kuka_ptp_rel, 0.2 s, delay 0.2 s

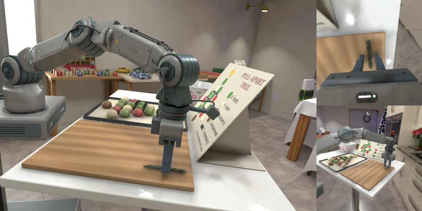R joints 35 62 -30 47 26 76 -40, 546 -494 34, 0 0 -100, -28 -96 0, 31. Torso joints 507. Base. Camera 412 -912 303, 22 93 -28, 97 -20 10

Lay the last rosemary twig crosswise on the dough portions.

PTP_REL {A1 0.05, A2 0.14, A3 0.03, A4 -0.18, A5 0.01, A6 0.07, A7 0.04}
GRIP(17.4)
